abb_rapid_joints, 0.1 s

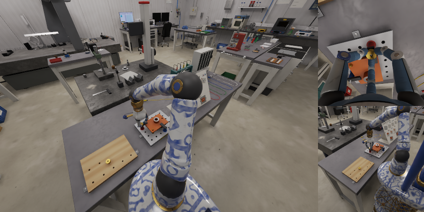R joints 61 30 60 115 -33 54 59, 448 -91 79, 0 -1 -100, 73 -68 0, 18, tips 0 -16 146, 16 8 146, -14 10 146. Torso joints 524. Base. Camera 5 100 684, 57 -45 -68, -62 -79 0
MoveAbsJ [61.1,29.5,59.7,115.2,-32.6,53.8,58.6], vmax, fine, tool0;
g_MoveTo 18.3;
Set_thumb [0.0,-16.5,145.9];
Set_index [16.0,7.9,145.7];
Set_middle [-14.0,9.9,145.8];
Set_torso [524.3];
Set_base [0.0,0.0,0.0];

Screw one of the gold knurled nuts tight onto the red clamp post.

MoveAbsJ [60.2,28.8,58.5,115.1,-31.5,53.5,62.2], vmax, fine, tool0;
g_MoveTo 18.9;
Set_thumb [0.0,11.3,128.4];
Set_index [-17.5,-10.3,119.2];
Set_middle [18.2,-10.6,118.5];
Set_base [0.2,-0.2,0.0];
